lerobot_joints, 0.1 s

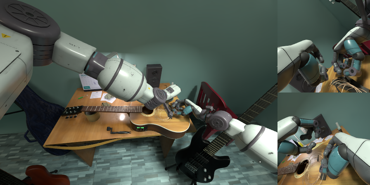R joints 21 63 -12 117 72 -20 59, 646 -276 119, 23 86 -45, 96 -27 -3, 3, tips 24 41 133, 27 75 136, 9 55 93. L joints 134 7 -127 108 -3 -43 109, 692 -277 181, 46 -29 -84, -43 75 -50, 5, tips 24 -40 133, 27 -76 135, 8 -54 93. Torso joints 425. Base. Head -6 40. Camera 225 -9 637, 76 -8 -64, -10 -99 0
{"right_j1.pos": 21.5, "right_j2.pos": 62.9, "right_j3.pos": -11.7, "right_j4.pos": 117.2, "right_j5.pos": 71.7, "right_j6.pos": -19.8, "right_j7.pos": 58.9, "right_grip.pos": 3, "right_thumb_x.pos": 24.0, "right_thumb_y.pos": 41.2, "right_thumb_z.pos": 133.2, "right_index_x.pos": 26.6, "right_index_y.pos": 75.3, "right_index_z.pos": 135.5, "right_middle_x.pos": 8.9, "right_middle_y.pos": 54.5, "right_middle_z.pos": 92.7, "left_j1.pos": 133.5, "left_j2.pos": 6.9, "left_j3.pos": -127.2, "left_j4.pos": 107.5, "left_j5.pos": -3.0, "left_j6.pos": -42.8, "left_j7.pos": 109.0, "left_grip.pos": 4, "left_thumb_x.pos": 24.1, "left_thumb_y.pos": -40.2, "left_thumb_z.pos": 133.5, "left_index_x.pos": 26.7, "left_index_y.pos": -76.3, "left_index_z.pos": 135.4, "left_middle_x.pos": 8.4, "left_middle_y.pos": -54.2, "left_middle_z.pos": 93.2, "t1.pos": 424.7, "forward.pos": 0.0, "left.pos": 0.0, "turn_left.pos": 0.0, "pan.pos": -5.7, "tilt.pos": 40.1}

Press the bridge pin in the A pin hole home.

{"right_j1.pos": 21.7, "right_j2.pos": 62.2, "right_j3.pos": -11.5, "right_j4.pos": 117.6, "right_j5.pos": 70.4, "right_j6.pos": -20.6, "right_j7.pos": 60.0, "right_grip.pos": 0, "right_thumb_x.pos": 24.0, "right_thumb_y.pos": 45.3, "right_thumb_z.pos": 133.2, "right_index_x.pos": 27.1, "right_index_y.pos": 70.1, "right_index_z.pos": 135.6, "right_middle_x.pos": 8.9, "right_middle_y.pos": 54.6, "right_middle_z.pos": 92.8, "left_j1.pos": 133.5, "left_j2.pos": 6.9, "left_j3.pos": -127.2, "left_j4.pos": 107.5, "left_j5.pos": -3.1, "left_j6.pos": -42.7, "left_j7.pos": 109.0, "left_grip.pos": 4, "left_thumb_x.pos": 24.1, "left_thumb_y.pos": -40.9, "left_thumb_z.pos": 132.8, "left_index_x.pos": 26.6, "left_index_y.pos": -76.4, "left_index_z.pos": 135.5, "left_middle_x.pos": 8.2, "left_middle_y.pos": -54.1, "left_middle_z.pos": 93.4, "t1.pos": 424.7, "forward.pos": 0.0, "left.pos": 0.1, "turn_left.pos": 0.0, "pan.pos": -5.8, "tilt.pos": 40.1}
